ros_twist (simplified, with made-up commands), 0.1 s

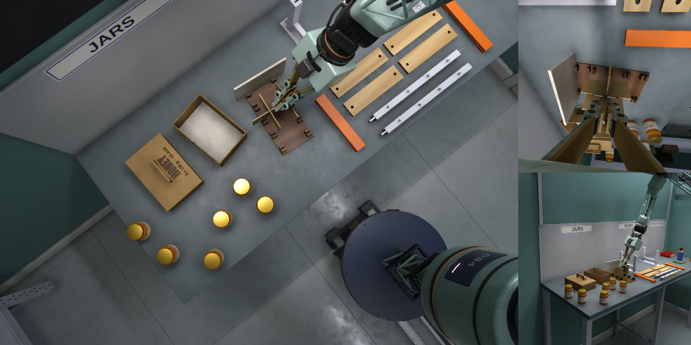R 774 120 109, 6 50 -86, -100 10 -1, 1. Camera 577 350 1104, 8 -6 -99, -60 -80 0

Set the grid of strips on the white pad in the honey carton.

twist: {linear: {x: 0.009, y: 0.023, z: 0.134}, angular: {x: -0.02, y: 0.06, z: -0.57}}
gripper: {position: 0.000}
